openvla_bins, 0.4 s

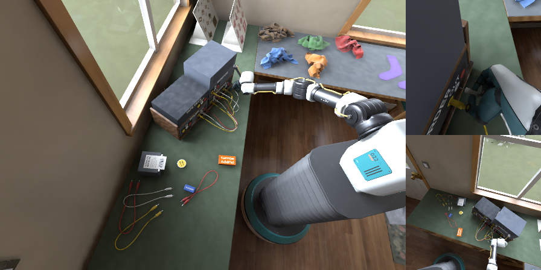R 194 -321 1332, -61 41 68, 52 -45 73, 2, tips 19 34 106, 19 57 108, 7 45 64, -10 43 57, -22 42 52. Base. Camera 1054, 3 -48 -88

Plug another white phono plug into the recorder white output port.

124 125 130 128 128 128 0 128 128 128 128 128 128 128 128 128 128 128 128 128 128 128 128 128 128
